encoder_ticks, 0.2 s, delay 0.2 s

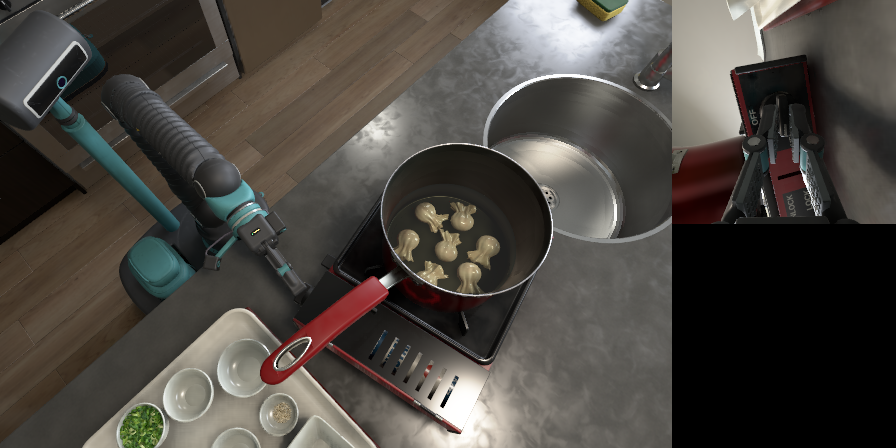R joints 91 -20 103 -16 22 -69, 27 -495 955, -12 -97 -23, 11 22 -97, 9. Torso joints 56. Camera -46 -698 1644, 27 31 -91, 70 -71 -3
3083,1820,3217,1863,2293,1264,9,56

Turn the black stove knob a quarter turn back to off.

3072,1851,3132,1888,2443,1545,0,56
